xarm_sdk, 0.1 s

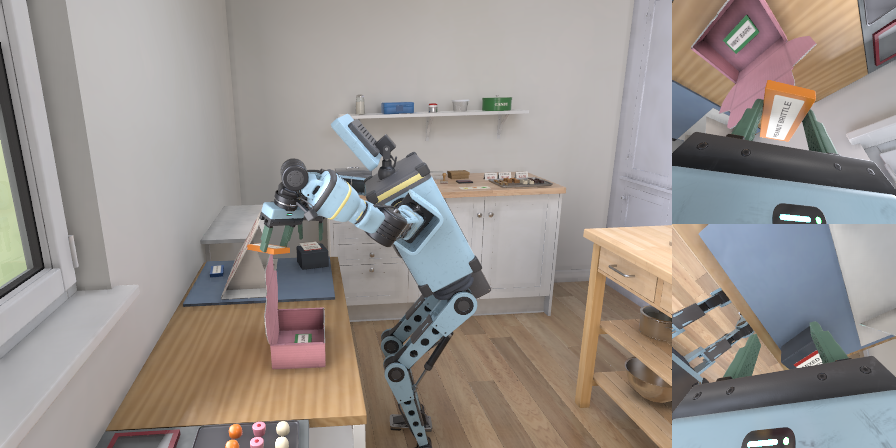R 428 23 987, 1 -1 -100, 98 -18 1, 70. L 471 649 1154, 32 -7 -94, 68 71 18, 55. Base. Camera 250 1916 1567, 4 -96 -27, -100 -3 -3
right.set_servo_cartesian([428.4, 22.7, 987.4, 179.4, 0.4, 79.5])
right.set_gripper_position(542)
left.set_servo_cartesian([470.5, 649.4, 1154.4, 169.5, 16.2, 133.4])
left.set_gripper_position(426)
base.move(0.0, 0.0, 0.0)

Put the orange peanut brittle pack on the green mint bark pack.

right.set_servo_cartesian([428.8, 22.4, 987.5, 179.4, 0.4, 79.5])
left.set_servo_cartesian([439.2, 644.6, 1149.0, 171.2, 15.8, 128.6])
left.set_gripper_position(397)
base.move(-0.1, 0.2, 0.0)
